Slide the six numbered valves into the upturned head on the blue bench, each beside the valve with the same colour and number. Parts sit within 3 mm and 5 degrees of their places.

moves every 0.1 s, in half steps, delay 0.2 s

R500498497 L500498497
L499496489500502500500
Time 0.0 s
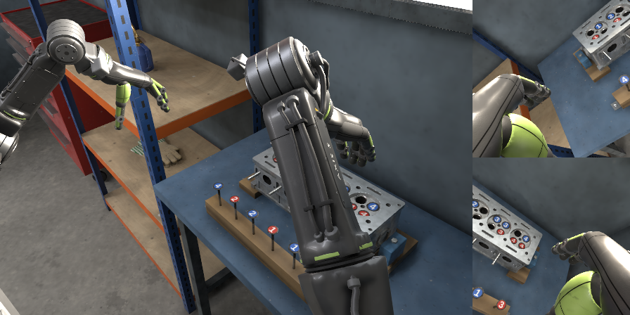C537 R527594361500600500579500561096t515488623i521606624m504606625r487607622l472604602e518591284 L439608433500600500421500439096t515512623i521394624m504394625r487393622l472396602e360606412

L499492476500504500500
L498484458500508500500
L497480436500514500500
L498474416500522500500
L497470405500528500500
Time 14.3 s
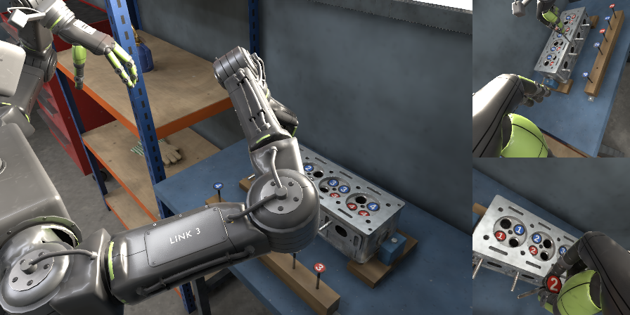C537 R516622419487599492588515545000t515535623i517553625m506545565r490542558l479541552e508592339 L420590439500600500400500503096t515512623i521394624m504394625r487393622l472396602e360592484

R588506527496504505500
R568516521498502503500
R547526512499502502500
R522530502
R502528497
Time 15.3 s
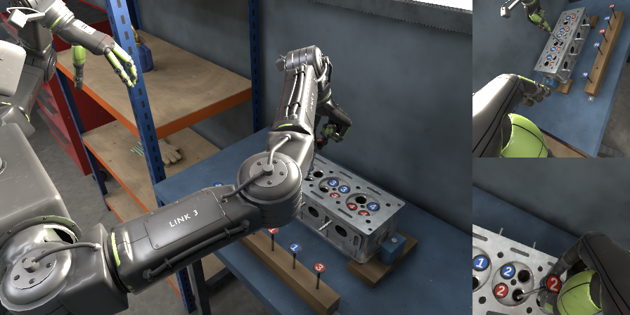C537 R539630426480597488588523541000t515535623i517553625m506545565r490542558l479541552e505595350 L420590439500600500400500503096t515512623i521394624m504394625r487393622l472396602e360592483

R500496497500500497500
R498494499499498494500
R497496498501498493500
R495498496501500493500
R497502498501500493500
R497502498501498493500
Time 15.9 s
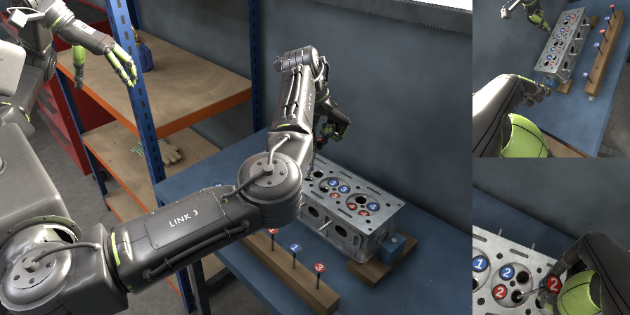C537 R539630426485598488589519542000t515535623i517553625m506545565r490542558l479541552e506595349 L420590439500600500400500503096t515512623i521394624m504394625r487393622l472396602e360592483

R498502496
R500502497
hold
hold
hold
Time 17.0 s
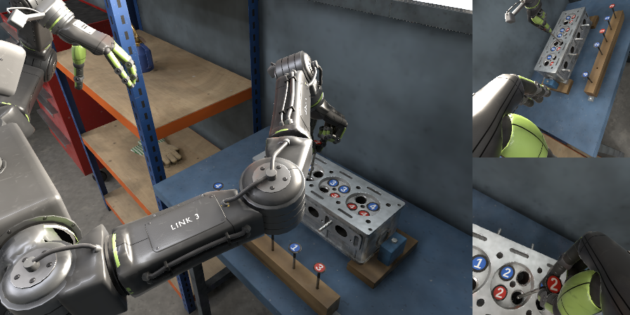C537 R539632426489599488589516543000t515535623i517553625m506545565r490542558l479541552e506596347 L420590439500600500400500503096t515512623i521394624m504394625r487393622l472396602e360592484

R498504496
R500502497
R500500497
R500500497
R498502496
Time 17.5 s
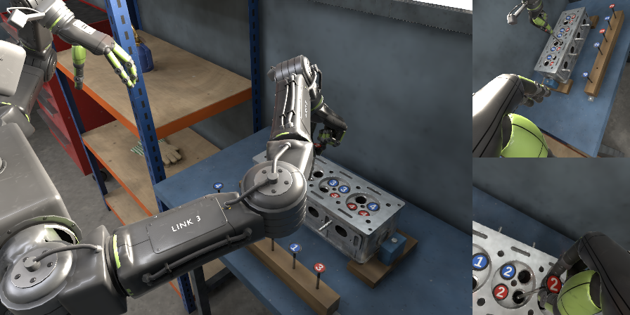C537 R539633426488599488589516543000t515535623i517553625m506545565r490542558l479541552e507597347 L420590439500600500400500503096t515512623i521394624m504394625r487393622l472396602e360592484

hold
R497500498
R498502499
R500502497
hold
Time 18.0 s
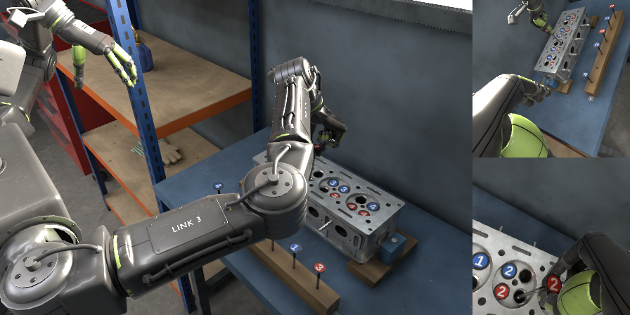C537 R538634426488599488589516543000t515535623i517553625m506545565r490542558l479541552e507597347 L420590439500600500400500503096t515512623i521394624m504394625r487393622l472396602e360592484

R498500496
hold
hold
hold
R498508496
R497518495
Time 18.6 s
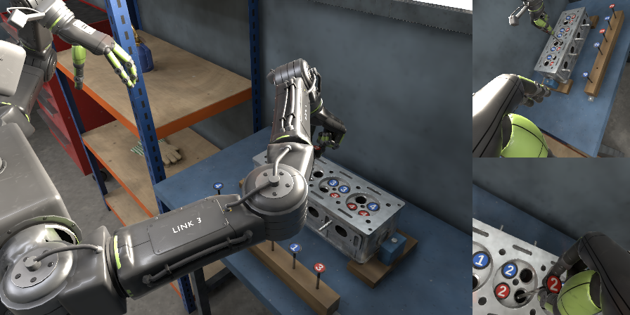C537 R538635426488599488589516543000t515535623i517553625m506545565r490542558l479541552e507597346 L420590439500600500400500503096t515512623i521394624m504394625r487393622l472396602e360592484

R495528493
R493534492
R493536492
R493534492
R494528495
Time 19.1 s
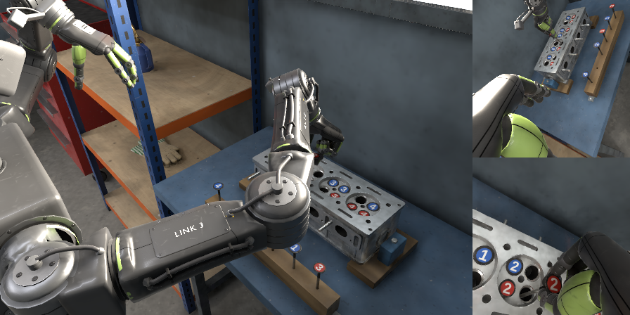C537 R537642425489599488589516543000t515535623i517553625m506545565r490542558l479541552e508602344 L420590439500600500400500503096t515512623i521394624m504394625r487393622l472396602e360592484

R495522496
hold
R498500496
hold
R500498497
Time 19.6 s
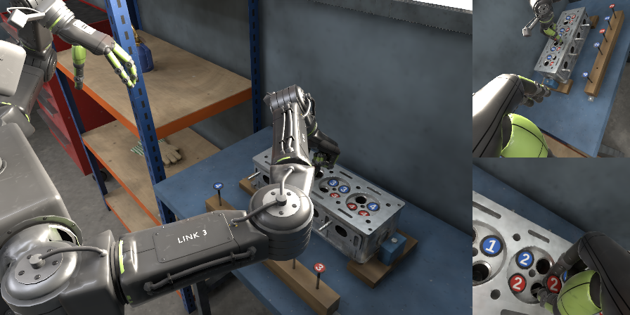C537 R536648424489599488589516543000t515535623i517553625m506545565r490542558l479541552e508605343 L420590439500600500400500503096t515512623i521394624m504394625r487393622l472396602e360592484

Rt500504499i500496499
Rt500501500i500499500
Rt500499500i500501500
Rt500497500i500503500
Rt500495500i499505500
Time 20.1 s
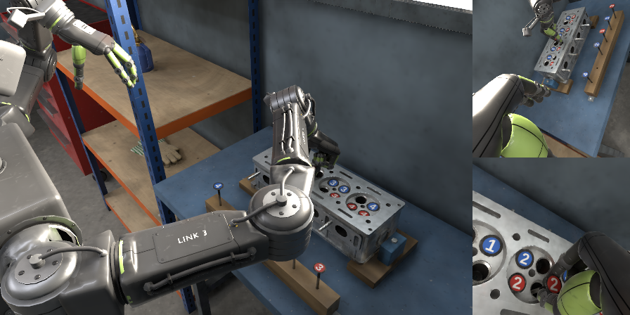C537 R536648424489599488589516543001t515534624i516554625m506545565r490542558l479541552e508605343 L420590439500600500400500503096t515512623i521394624m504394625r487393622l472396602e360592484

Rt500487500i499517499m500498503r500500503l500499503
Ri499515500m500499505r500500504l500499504
Ri499511500m500501505r500499503l500499503
Rt500499501m500501504r500500502l500500502
Rt500502501m500501503r500500502l500500502
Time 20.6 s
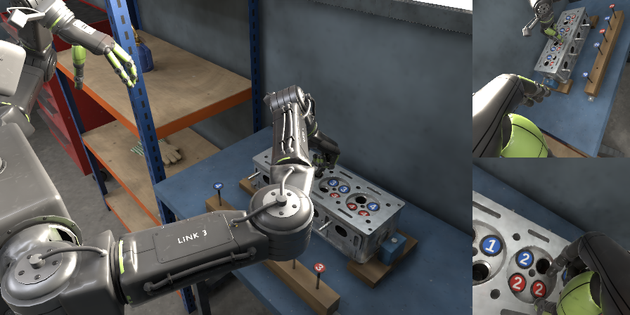C537 R536648424488599488589516543021t515521624i515570625m506544569r490541561l478540556e508605343 L420590439500600500400500503096t515512623i521394624m504394625r487393622l472396602e360592484

Rr500501503
Rt500502500m500500502r500500502
Rr500500502l501500502
Rm500500502
Rm500500502
Rr500499501l500499501
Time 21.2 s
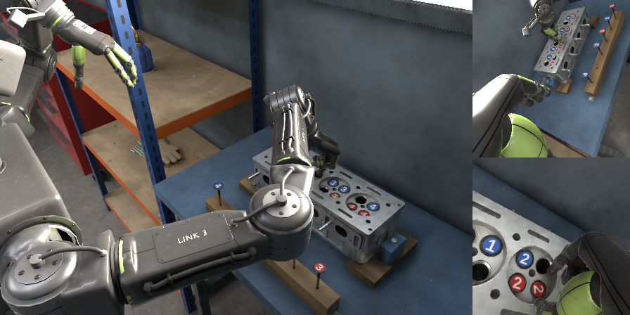C537 R536648424489599488589516543019t515523625i515571625m506544574r490541565l479540559e508605343 L420590439500600500400500503096t515512623i521394624m504394625r487393622l472396602e360592484

hold
Rr500499501
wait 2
R501486498t500494500i500505500
R498472499
R486460489501500498500
R466458475502498497500
R444472455507496495500m500499500
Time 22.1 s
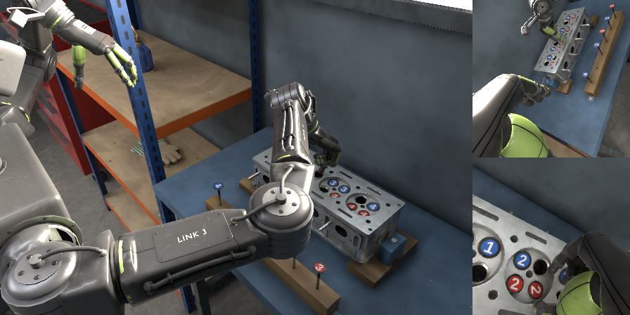C537 R536644424489599488589516543026t515519625i515575625m506544574r490540566l478539560e509603343 L420590439500600500400500503096t515512623i521394624m504394625r487393622l472396602e360592484

R425486440509496492500e516498428
R418496432509496492500e513502426
R417498434509496495500e508504435
R418502437509496495500e505506443
R422504440507496495500e503506451
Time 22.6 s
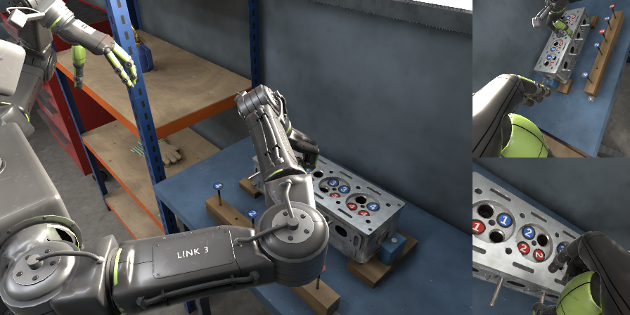C537 R519639411496600495588506546027t515517625i515576625m506543574r490540566l478539560e512602325 L420590439500600500400500503096t515512623i521394624m504394625r487393622l472396602e359591484

R438514450502496497500e501506467
R453520465501498498500
R473526479
R488524490
hold
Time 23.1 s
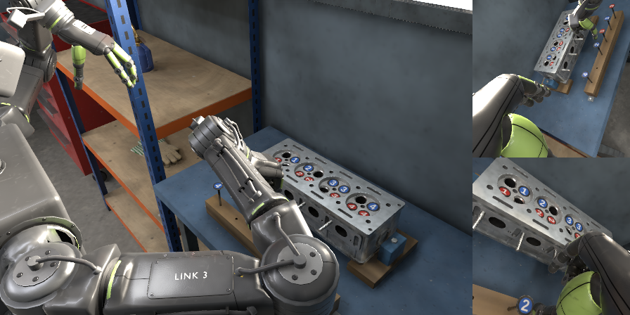C537 R502643399501600500587499549027t515517625i515576625m506543574r490540566l478539560e512604317 L420590439500600500400500503096t515512623i521394624m504394625r487393622l472396602e360592484

R497502498
hold
hold
R493512497t500506500i500496500
R488526493
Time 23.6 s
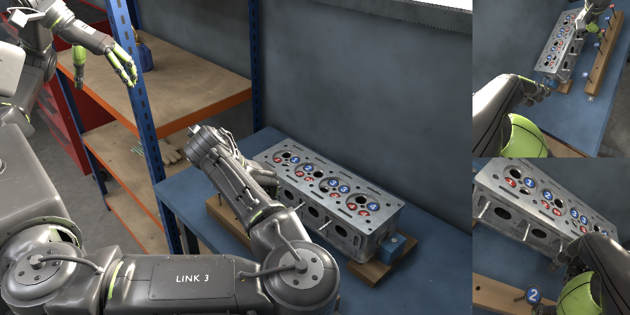C537 R501646398500600500587500549027t515517625i515576625m506543574r490540566l478539560e512605317 L420590439500600500400500503096t515512623i521394624m504394625r487393622l472396602e360592484

R489536494i500496500
R494540495t500505500i500496500
R497536498t500504500i500496500
R498526496t500504500i500496500
R498512499t500505500i500496500
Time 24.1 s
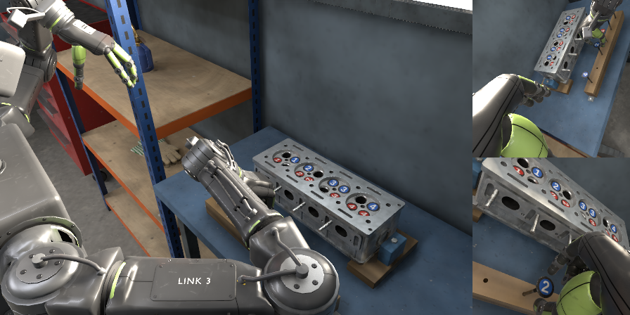C537 R499654397500600500587500549018t515524625i515571625m506543574r490540566l478539560e512611317 L420590439500600500400500503096t515512623i521394624m504394625r487393622l472396602e360592484

R498502499t500505500i500496500
Rt500505500i500496500
Rt500504500i500496500
Rt499505500i500496500
Rt499505500i500496500
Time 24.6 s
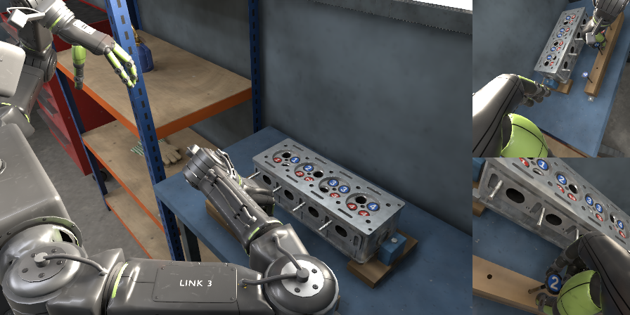C537 R499657397500600500587500549008t516531625i515565625m506543574r490540566l478539560e512612316 L420590439500600500400500503096t515512623i521394624m504394625r487393622l472396602e360592484

Rt499505500i500495500
Rt500505500i500495500
Rt500501500i500499500
Rt501506498i501495498m500500499r500500499l501501499
Rt501508497i501493497m500500497r500500497l501500497
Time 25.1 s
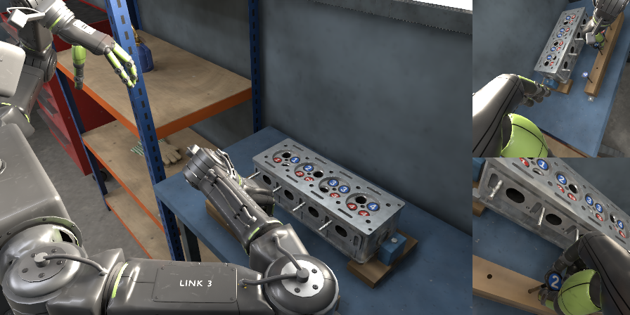C537 R499657397500600500587500549001t514536625i515561626m506543574r490540566l478539560e512612316 L420590439500600500400500503096t515512623i521394624m504394625r487393622l472396602e360592484

hold
Rt501507498i501494499m500500497r500500497l501500497
Rm500500497r500500497l501500497
R500496497m500500497
R500484497m500500497r500500497l500500498
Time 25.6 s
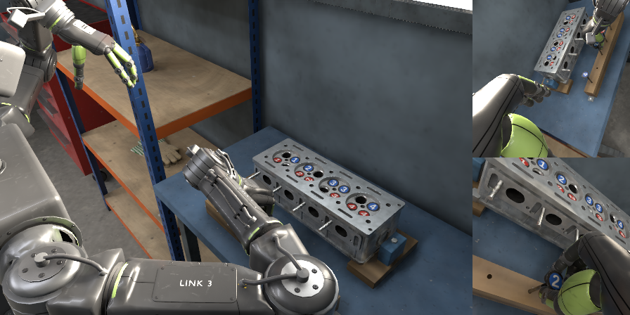C537 R499657397500600500587500549000t515538624i516559625m506543571r490540563l479539556e512612316 L420590439500600500400500503096t515512623i521394624m504394625r487393622l472396602e360592484

R498468499
R500452500m500500497r500501498l500501498
R500438500e503464502
R502420501e502456501
R507408503501500498500m500501498r500501499l500501499e499452504
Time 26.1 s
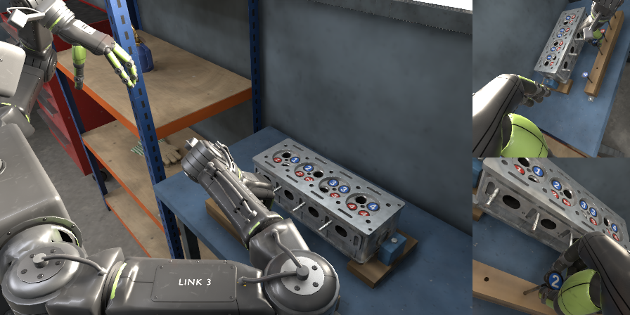C537 R499649397500600500587500549000t515538624i516559625m507544567r490540559l479540553e512607317 L420590439500600500400500503096t515512623i521394624m504394625r487393622l472396602e360592484

R522408515504500495500
R539412528506500492500
R557434543506502489500i501493498r499501499
R572458555507502488500
R578478560510500488500
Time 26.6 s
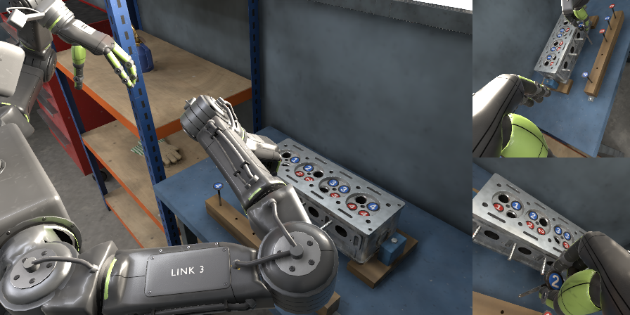C537 R506626402504600503587495549000t515538624i516559625m507545564r490541558l479541552e511596321 L420590439500600500400500503096t515512623i521394624m504394625r487393622l472396602e360592484

R581492559510500488500e498500529
R581502559507502488500e498504532
R576506556509502489500e498510532
R561518546507500491500
R543526532505500494500
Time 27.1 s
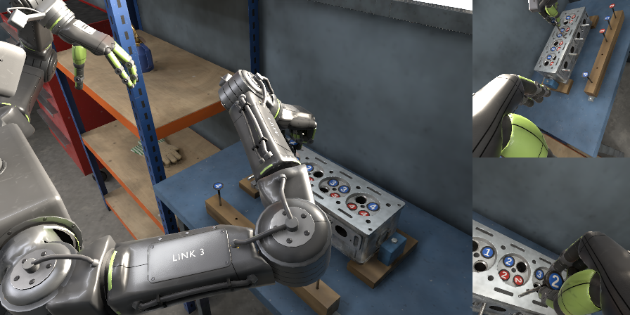C537 R528622419514599509587483547000t515538624i516559625m507545564r490542557l478541552e511597329 L420590439500600500400500503096t515512623i521394624m504394625r487393622l472396602e360592484

R525530517
R511528506
R502518501
R498508499501500498500
hold
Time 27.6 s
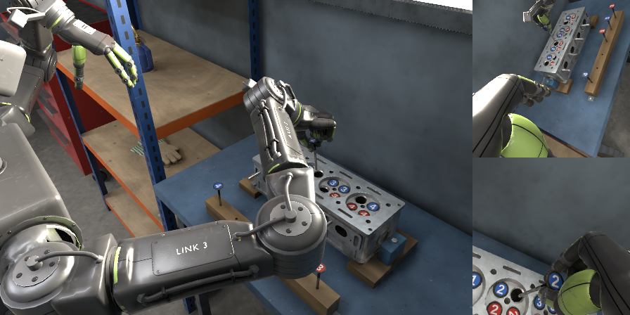C537 R537629426517598512586479546000t515538624i516559625m507545564r490542557l478541552e511601332 L420590439500600500400500503096t515512623i521394624m504394625r487393622l472396602e360592483

R500500497
hold
hold
hold
R504498498501500498500
R506500499
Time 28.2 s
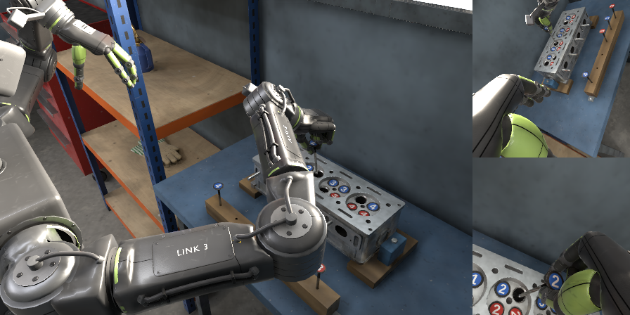C537 R537630426518598512586479546000t515538624i516559625m507545564r490542557l478541552e511601332 L420590439500600500400500503096t515512623i521394624m504394625r487393622l472396602e360592483

R504506498
R501508498
R501506498
R500504500
R498504499
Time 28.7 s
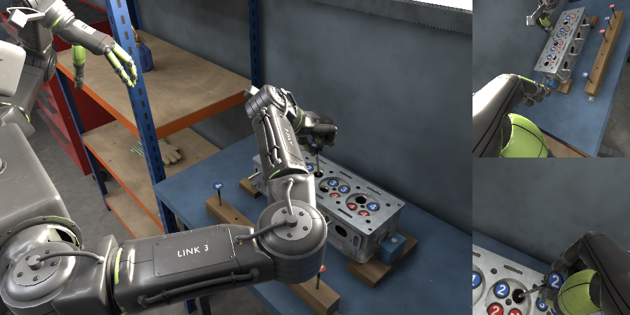C537 R538632426519597512586478546000t515538624i516559625m507545564r490542557l478541552e511602332 L420590439500600500400500503096t515512623i521394624m504394625r487393622l472396602e360592483

R498502499
R500502497
hold
R500502497
hold
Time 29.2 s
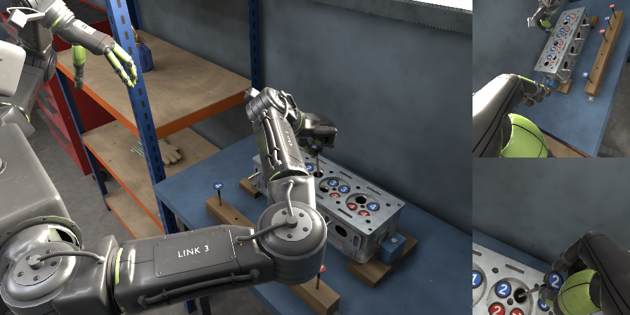C537 R538633426519598512586478546000t515538624i516559625m507545564r490542557l478541552e511603332 L420590439500600500400500503096t515512623i521394624m504394625r487393622l472396602e360592483

R498502499
Rt502507498
R501500498
R501500498
hold
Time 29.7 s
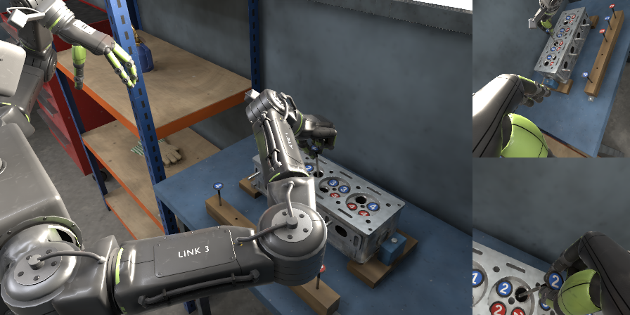C537 R538634426519598512586478546000t516538624i516559625m507545564r490542557l478541552e511603332 L420590439500600500400500503096t515512623i521394624m504394625r487393622l472396602e360592483

hold
hold
R500508500
R502520501
R502530501
R503534502e500512500
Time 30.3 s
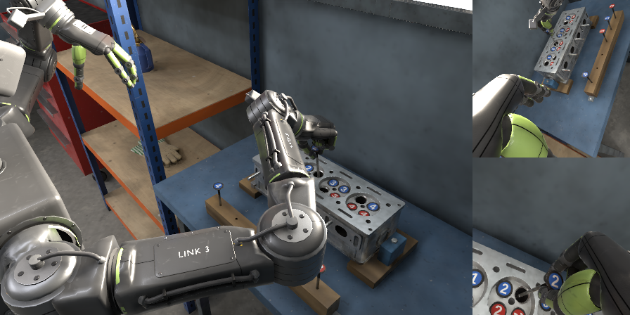C537 R538636427519598512586478546000t516538624i516559625m507545564r490542557l478541552e511605332 L420590439500600500400500503096t515512623i521394624m504394625r487393622l472396602e360592483

R504538501e500510500
R504534501
R504528501
R502520501
R500510500
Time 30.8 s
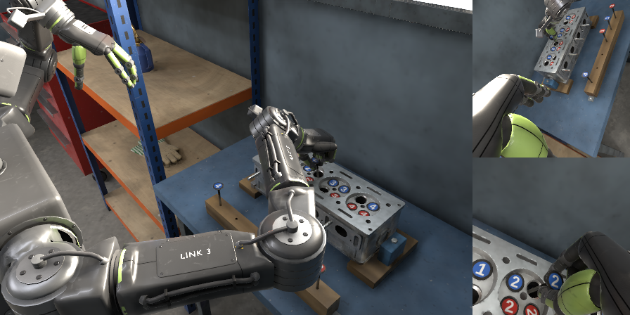C537 R540646428519598512586478546000t516538624i516559625m507545564r490542557l478541552e511608333 L420590439500600500400500503096t515512623i521394624m504394625r487393622l472396602e360592483

hold
hold
hold
R500498497t500503499i500497499
Rt500501500i500499500
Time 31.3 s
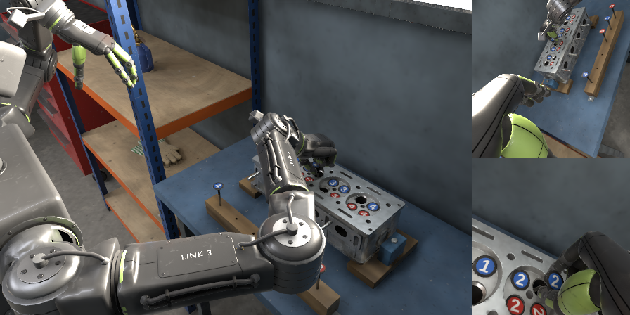C537 R540648428519597512586478546000t516538624i516559625m507545564r490542557l478541552e511609333 L420590439500600500400500503096t515512623i521394624m504394625r487393622l472396602e360592483

Rt500498500i500502500
Rt500496500i500504500
Rt500488500i499510500m500500502r500500502l500500502
Rt500485500i499513500m500499505r500500503
Rt499489500i499508500m500500505r500499504l500498505
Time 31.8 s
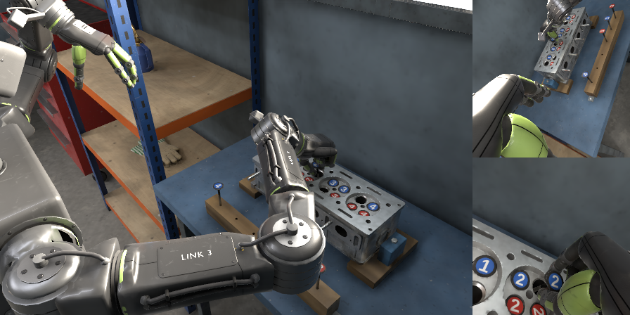C537 R540648428519597512586478546006t516533624i516564625m507545565r490542558l478541552e511609333 L420590439500600500400500503096t515512623i521394624m504394625r487393622l472396602e360592483

Rm500500506l500499503
Rt500499500m500500505r500500502l500500503
Rm500500502r500500502l501500502
Rm499500502
Rr500500502
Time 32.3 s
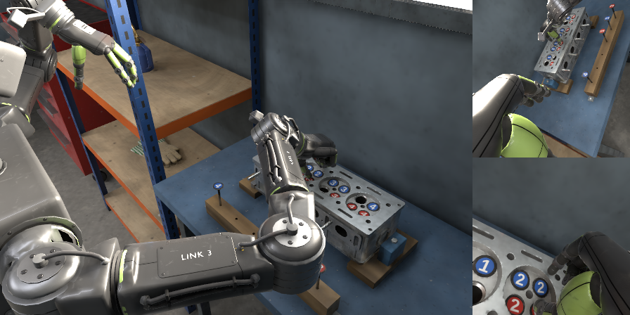C537 R540648428519597512586478546021t515522624i515572625m506544572r490541563l478539558e511609333 L420590439500600500400500503096t515512623i521394624m504394625r487393622l472396602e360592483

Rr500500502l500500501
Rm500500501l500500501
Rl500500501
Rr500499501
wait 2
R495486496t500497500i500503500
R493472492
R490452487499500502500
R482444478498500503500
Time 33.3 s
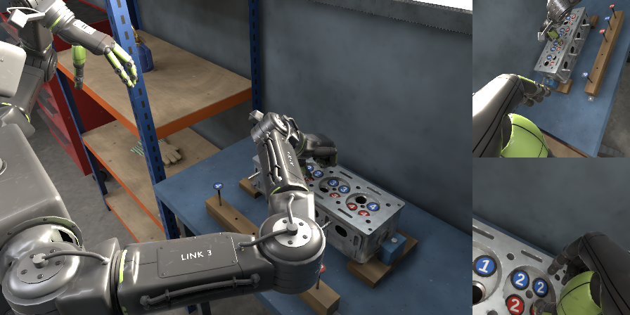C537 R539646428519597512586478546023t515521624i515573625m506544574r490540566l478539559e511608333 L420590439500600500400500503096t515512623i521394624m504394625r487393622l472396602e360592483

R467454455497500507500
R453472431494500511500e506480448
R447486416491498511500
R446494413490498512500
R445498415492498514500
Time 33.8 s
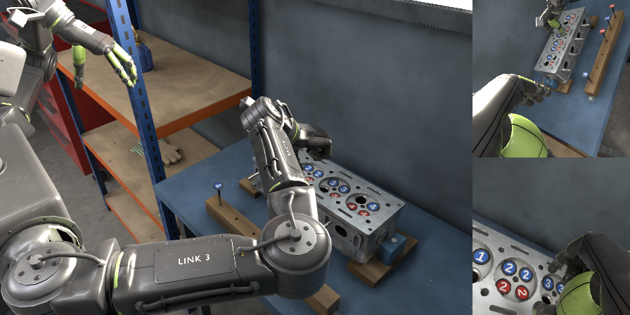C537 R531636416513599509587484547025t515519624i515575625m506544574r490540566l478539559e512603322 L420590439500600500400500503096t515512623i521394624m504394625r487393622l472396602e360592483

R445498415493498512500
R445500415491500511500e494494437
R448504420493500509500e491492444
R457514435494500508500
R468522451
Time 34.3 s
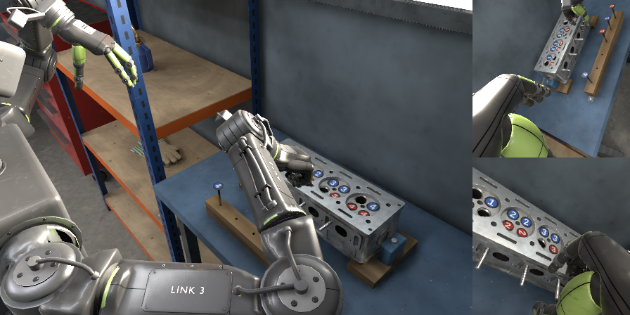C537 R516636394503600502587496549025t515519624i515575625m506544574r490540566l478539559e511602305 L420590439500600500400500503096t515512623i521394624m504394625r487393622l472396602e360592484

R481526472
R492522488
R495514496
hold
hold
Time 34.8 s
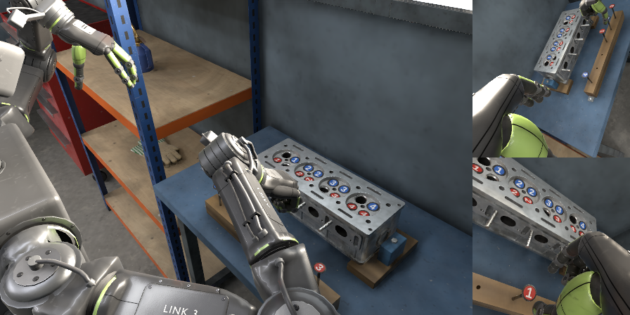C537 R510642385501600500587499549025t515519624i515575625m506544574r490540566l478539559e510605299 L420590439500600500400500503096t515512623i521394624m504394625r487393622l472396602e360592484

hold
R498514499t500506500i500495500
R498534499
R498548499i500495500
R498552499t500504500i500495500
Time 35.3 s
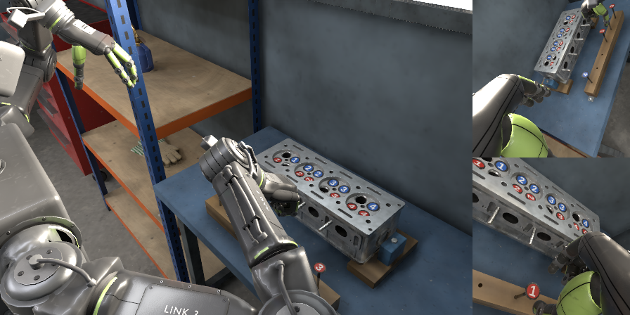C537 R510646385500600500587500549020t515523624i515572625m506544574r490540566l478539559e509606299 L420590439500600500400500503096t515512623i521394624m504394625r487393622l472396602e360592484

R497548498t500504500i500495500
R497536498t500504500i500495500
R498518499t500504500i500495500
Rt500504500i500495500
Rt500504500i500494500
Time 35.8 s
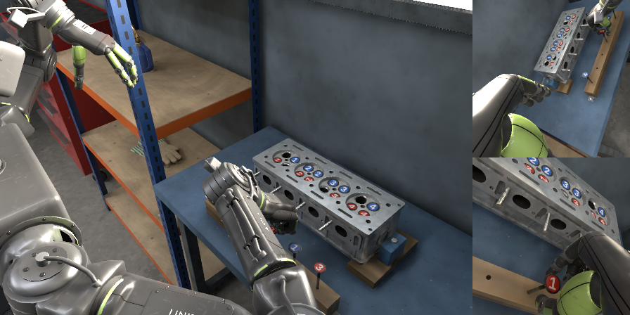C537 R510657385501600500587499549011t515529624i516565626m506544574r490540566l478539559e509611298 L420590439500600500400500503096t515512623i521394624m504394625r487393622l472396602e360592484

Rt499504500i500494500
Rt500504500i501494500
Rt500505500i501494500
Rt500505500i501494500
Rt500503499i500496499
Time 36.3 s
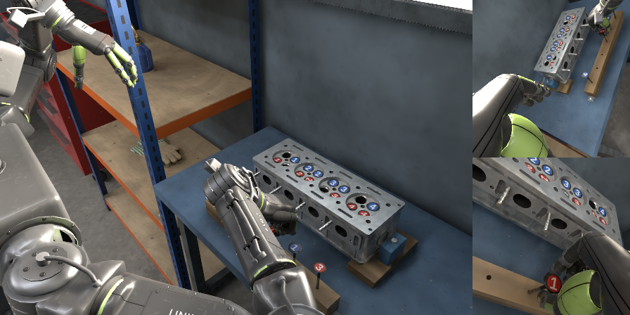C537 R510657385501600500587499549002t515534625i516557626m506544574r490540566l478539559e509611298 L420590439500600500400500503096t515512623i521394624m504394625r487393622l472396602e360592484

Rt501507497i501491496m500500497r500500498l501500498
Rt501509497r500500497
Rt501511497i501492497m500500497l501500497
Rt501509498m500500497r500500497
Rm500500497r500500497l501500498
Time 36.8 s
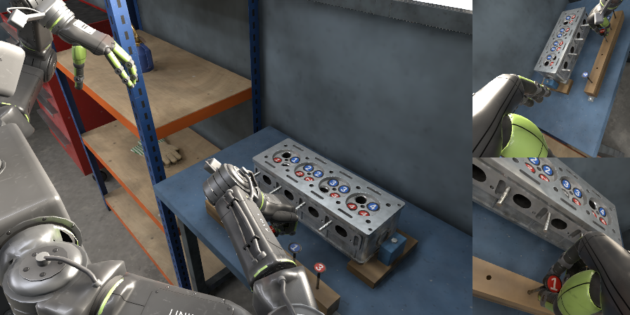C537 R510657385501600500587499549000t515536624i516554625m506544571r490540563l479539557e509611298 L420590439500600500400500503096t515512623i521394624m504394625r487393622l472396602e360592484

Rt501507498i501492498m500500497l500500498
R497496498m500500497r500500497l500500498
R498484499
R498468499m500500497r500501498l500501498e502480501
R498450499
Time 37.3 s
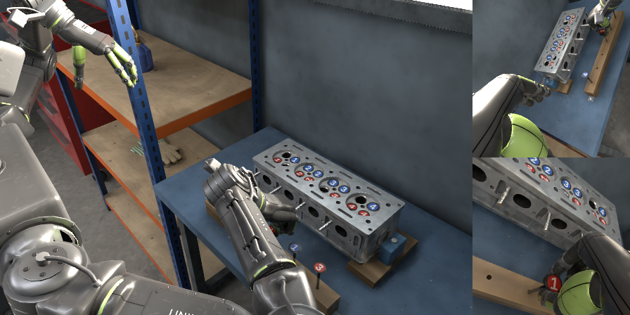C537 R509656385501600500587499549000t515536624i516555626m506544567r490540559l479539554e509611298 L420590439500600500400500503096t515512623i521394624m504394625r487393622l472396602e360592484

R498436499
R500418503499500502500r500501499l500501499
R504406511
R511406532498500503500
R516416554495502506500e508454570
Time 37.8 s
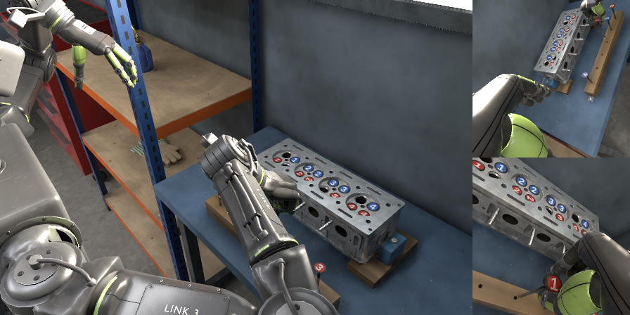C537 R510637386500600500587500549000t515535624i516555626m506544565r490541558l478541552e510603301 L420590439500600500400500503096t515512623i521394624m504394625r487393622l472396602e360592484

R523438577492504507500e506458592
R526460592493504505500e500468605
R528478602495502506500e495480606
R530490603495502506500e488486605
R530498603493504505500e478486611
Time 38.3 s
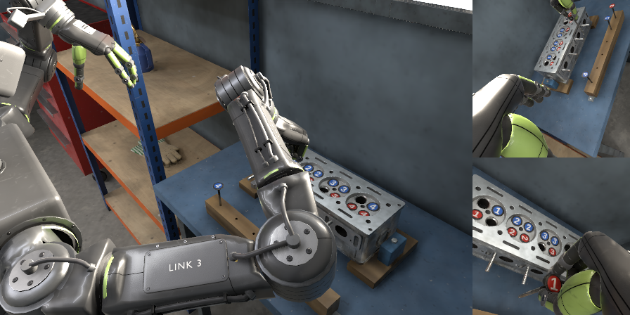C537 R516622407493600494588509547000t515535624i516555626m506544565r490542558l478541552e511593325 L420590439500600500400500503096t515512623i521394624m504394625r487393622l472396602e360592484

R530498603493504505500
R530500601495504503500
R529506595498502503500
R521516576499502502500
R514526550
